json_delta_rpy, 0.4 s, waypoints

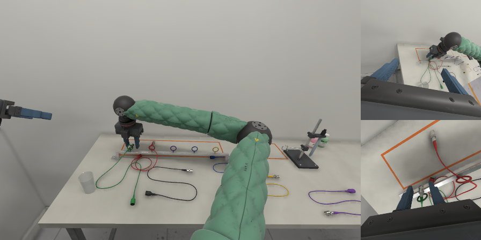R 690 -39 67, 10 -3 -99, -25 -97 0, 40. L 544 208 290, 67 -50 -56, -43 -87 25, 110. Camera 79 -223 554, 87 -5 -49, -3 -100 5

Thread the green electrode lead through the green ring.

{"right": {"rotation": {"roll": -0.2, "pitch": -0.5, "yaw": 0.7}, "grip": 0.00}, "left": {"position": {"x": 0.1, "y": -0.6, "z": 0.1}}}
